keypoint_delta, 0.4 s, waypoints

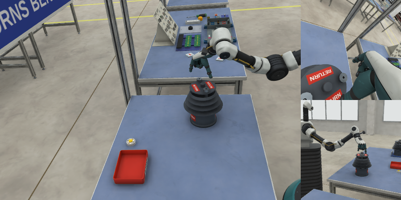R 167 669 1189, 0 100 0, -72 0 69, 72, tips 15 -12 123, 15 105 124, 6 44 75, -10 40 66, -21 38 63. Base. Camera 923, -7 56 83, 99 12 0

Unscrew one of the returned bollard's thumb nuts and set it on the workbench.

R497510500498500504504500497t500502501i500496501m500500500r500500500l500501497 B500500500
